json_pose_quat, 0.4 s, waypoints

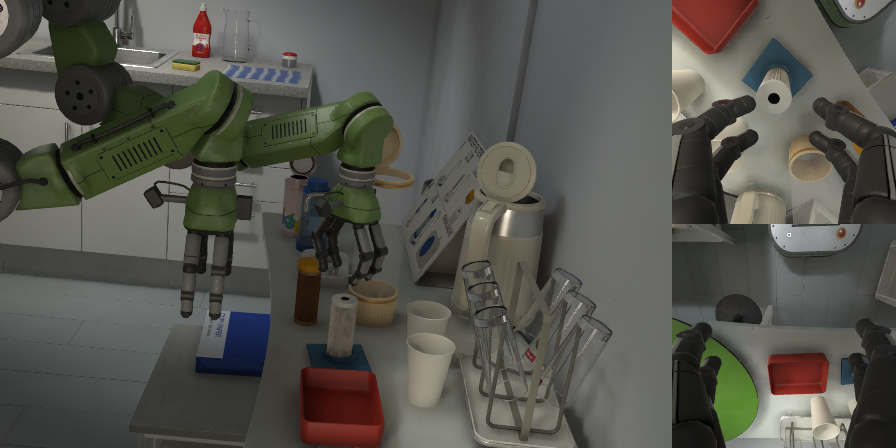R 356 -158 215, 0 0 -100, 0 100 0, 126, tips 18 -74 147, 18 74 147, -18 74 147, -18 -74 147. L 562 71 167, -1 1 -100, -73 68 1, 51, tips 18 34 147, 18 -34 147, -18 -34 146, -18 34 147. Base. Camera 459 -1218 681, 6 95 -32, 99 -3 10
{"right": {"position": [0.356, -0.158, 0.215], "rotation": [0.001, 0.000, -1.000, 0.000], "gripper": 0.126, "thumb": [0.018, -0.074, 0.147], "index": [0.018, 0.074, 0.147], "middle": [-0.018, 0.074, 0.147], "ring": [-0.018, -0.074, 0.147]}, "left": {"position": [0.562, 0.071, 0.167], "rotation": [0.002, 0.399, -0.917, -0.004], "gripper": 0.051, "thumb": [0.018, 0.034, 0.147], "index": [0.018, -0.034, 0.147], "middle": [-0.018, -0.034, 0.146], "ring": [-0.018, 0.034, 0.147]}, "base": [0.000, 0.000, 0.000]}

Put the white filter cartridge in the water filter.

{"right": {"position": [0.356, -0.157, 0.215]}, "left": {"position": [0.567, 0.058, 0.167], "rotation": [0.000, 0.398, -0.917, 0.001]}}
